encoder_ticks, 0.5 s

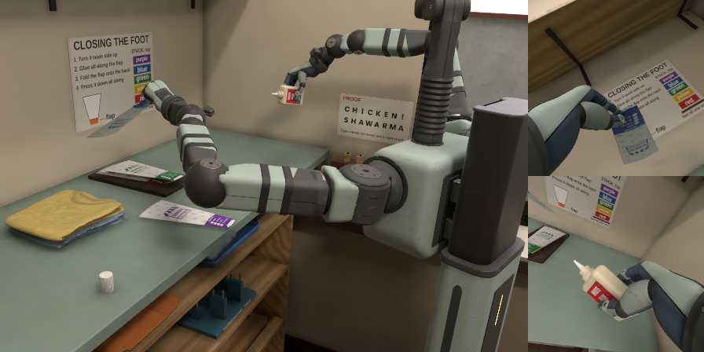R joints 159 20 23 86 13 -36 3, 584 -144 1034, -1 42 -91, 100 -1 -1, 23, tips 13 18 105, 18 54 106, 3 53 105, -11 52 102. L joints 98 59 93 95 0 35 -76, 702 273 1052, 88 -17 -44, -46 -19 -86, 0, tips 12 -34 105, 14 -45 106, 5 -37 59, -8 -34 53. Torso joints 536. Base. Camera -407 989 1331, 65 -68 -35, -71 -70 4
3853,2271,2306,3030,2192,1633,2084,23,13,18,105,18,54,106,3,53,105,-11,52,102,3165,2714,3103,3127,2053,2448,1180,0,12,-34,105,14,-45,106,5,-37,59,-8,-34,53,536,0,0,2048

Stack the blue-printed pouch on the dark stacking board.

3849,2270,2305,3026,2191,1631,2083,8,13,33,102,17,45,103,4,48,104,-11,51,102,3164,2711,3102,3123,2052,2447,1180,0,13,-40,104,15,-37,103,5,-37,59,-8,-34,53,536,11,-8,2035
